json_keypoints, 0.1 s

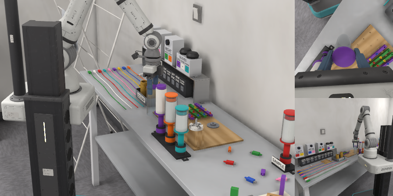R 61 -409 169, 0 0 -100, 97 -23 0, 52. Base. Camera -1940 -694 919, 92 14 -36, 15 -99 0
{"arm": {"points": [60.3, -409.0, 289.1, 25.5, -400.4, 169.0, 95.9, -417.3, 169.2]}, "base": [0.0, 0.0, 0.000]}

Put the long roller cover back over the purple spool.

{"arm": {"points": [60.3, -408.9, 304.9, 26.9, -400.7, 184.8, 94.5, -417.0, 185.0]}, "base": [0.1, 0.0, 0.000]}
